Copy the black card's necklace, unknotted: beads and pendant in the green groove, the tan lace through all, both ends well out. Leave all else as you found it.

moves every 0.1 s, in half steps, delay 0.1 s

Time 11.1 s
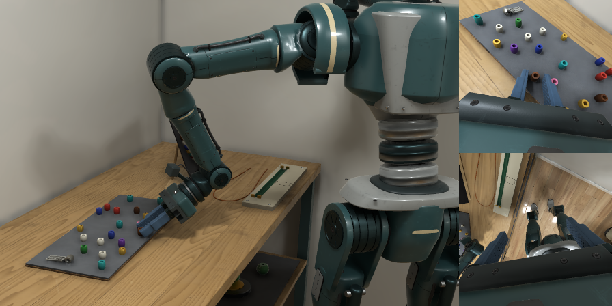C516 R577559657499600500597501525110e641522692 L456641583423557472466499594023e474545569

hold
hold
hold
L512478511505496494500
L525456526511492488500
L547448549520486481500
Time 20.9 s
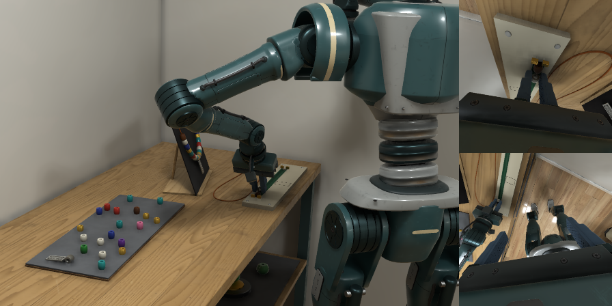C516 R577559657499600499597501525110e641522692 L528640655517587547406500534016e479564571

hold
hold
hold
L485476486493500502500
L466452472485500505500
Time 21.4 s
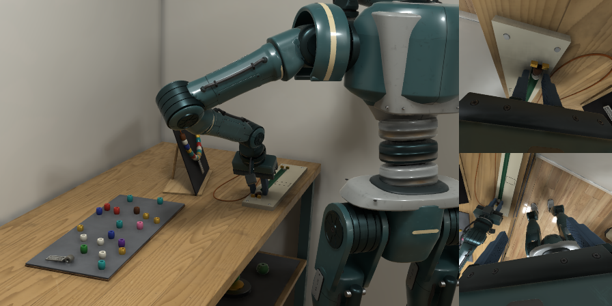C516 R577559657499600500597501525110e641522692 L528641655517587547406500534025e479565571

L436450449472500510500
L411464426461500516506
L396480412454502517500
L393492407451502518500
L392500405450500519500
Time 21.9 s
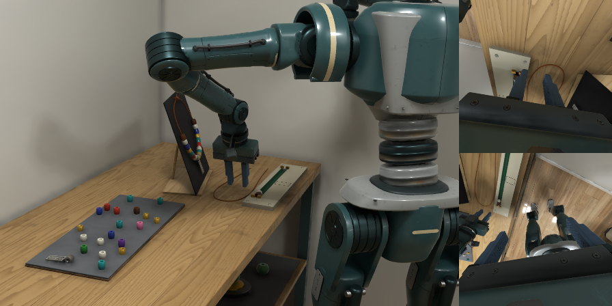C516 R577559657499600500597501525110e641522692 L510631639508597521406500535031e472537574

L390502404450500519500
L390502404448500518500
L390500404448500518500
L391500405450500519500
L391502405450502519500
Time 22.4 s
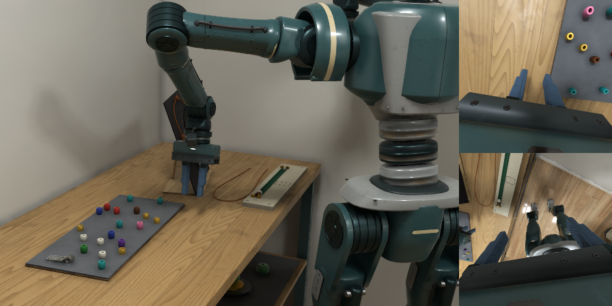C516 R577559657499600499597501525110e641522692 L481630614492597476406501534031e472525576

L393502404451502518500
L393502404451500518500
L393504407451500520500
L400508411453502519500
L421512430462502514500
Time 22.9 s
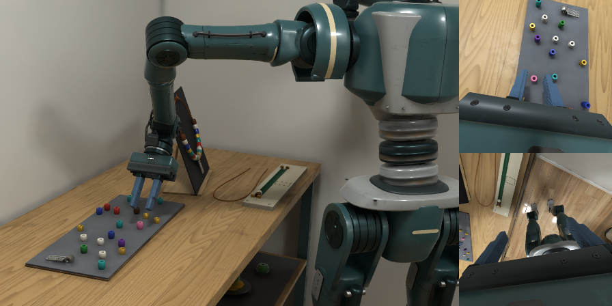C516 R577559657499600499597501525110e641522692 L452630589478574437406501534031e472534574

L446514450474502511500
L472512474486502506500
hold
hold
hold
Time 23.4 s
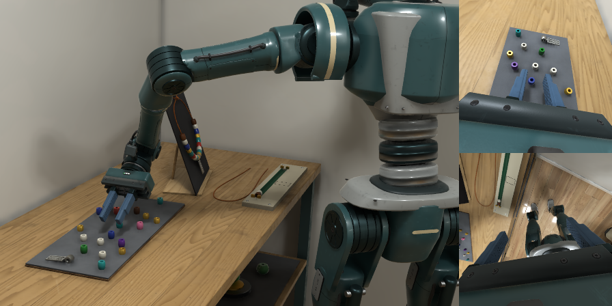C516 R577559657499600499597501525110e641522692 L440633578473558423406501534031e474547572

hold
L501522499499500501500
L504542496
L504542493
L500526494
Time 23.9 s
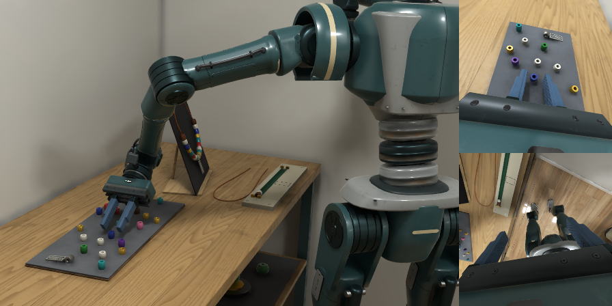C516 R577559657499600499597501525110e641522692 L440638577472557423406500534031e475552572

L501512499
hold
hold
L500500500501500501482
hold
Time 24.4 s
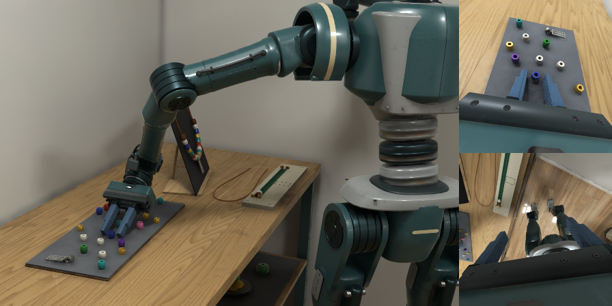C516 R577559657499600500597501525110e641522692 L440641577472557423406500534030e476555572

hold
hold
hold
hold
L510478509506500497497
L525456526513500495500
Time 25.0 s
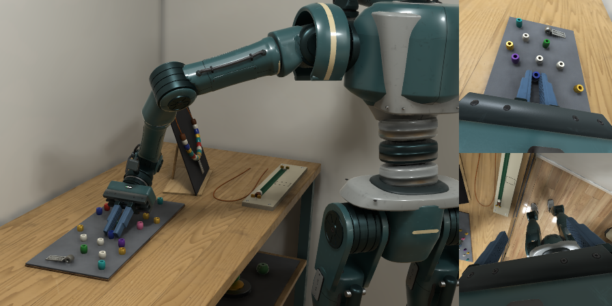C516 R577559657499600500597501525110e641522692 L441640577472558423406500534015e476555572

L549450548521500492500
L572458566531500487500
L588474579538498486500
L595490585542498484500
L598500588543498483500
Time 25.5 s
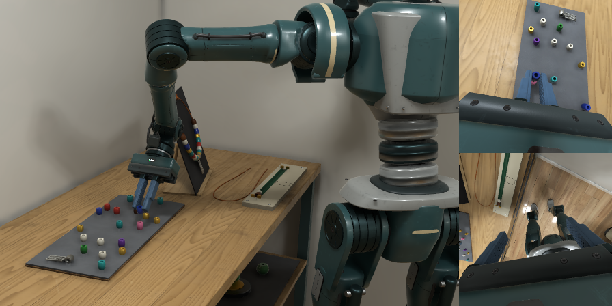C516 R577559657499600499597501525110e641522692 L458630593477578441406499535015e472534575

L597502590542498484500
L598502591543498483500
L600500592543500483500
L600500592543500483500
L597502592545500484500
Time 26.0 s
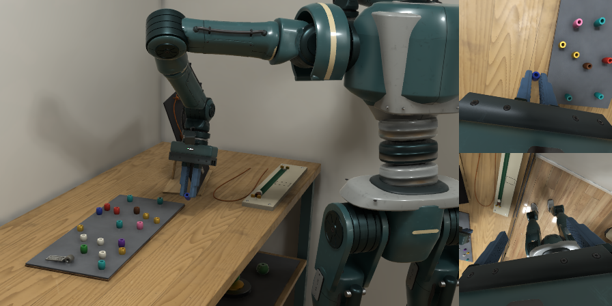C516 R577559657499600500597501525110e641522692 L484630616490596475406500535015e472528576

L598502591545500484500
L598500591543500483500
L600500592543500483500
L597500592543500483500
L596504588542500484500
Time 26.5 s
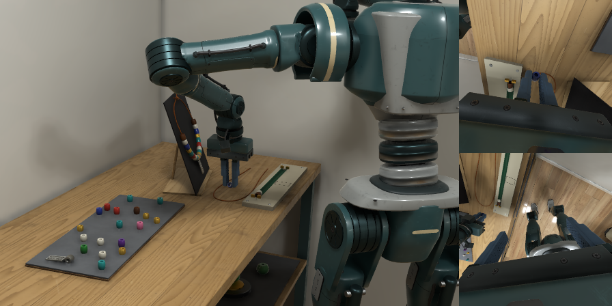C516 R577559657499600500597501525110e641522692 L510631641505599515406500535015e473542574

L591510584540500486500
L571516565532500489500
L548518542522500491500
L523514519
hold
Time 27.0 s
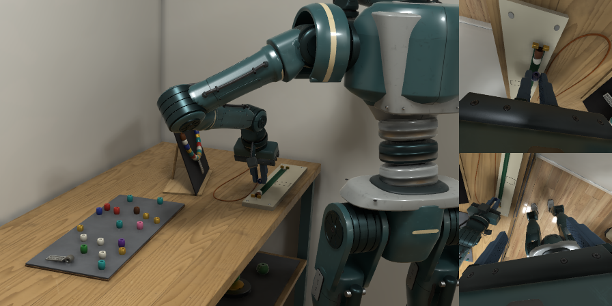C516 R577559657499600500597501525110e641522692 L529634658516589542406500535015e480567573

hold
L500500500
L500500500
L500502500
L500516500
L501530501501498499500
L503530503
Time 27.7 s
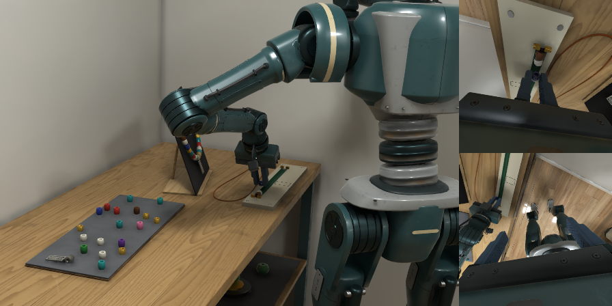C516 R577559657499600500597501525110e641522692 L529636658516589542406500535015e481569573

L501524501500500500510
L500514500
hold
hold
hold
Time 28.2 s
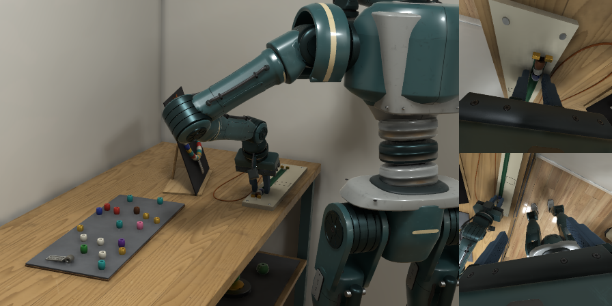C516 R577559657499600500597501525110e641522692 L529641658516589542406500535025e483572573

hold
L487478491495504506500
L471456476488508513500
L449450458478516524500
L433460440469522531506
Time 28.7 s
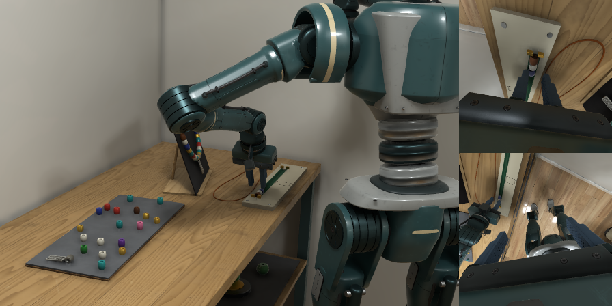C516 R577559657499600500597501525110e641522692 L525635655511592536408496539025e480567574

L425476434466524534500
L422492431465524535500
L422500431463526537500
L421502432463526537500
L421502432463524537500
